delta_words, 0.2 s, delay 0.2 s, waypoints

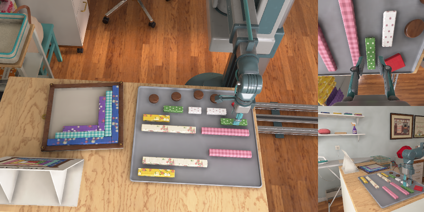R 347 1167 696, 0 100 0, 4 0 100, 37. Camera 1220, 2 84 54, 100 -3 0

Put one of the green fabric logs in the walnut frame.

R down 10 tipaway 0
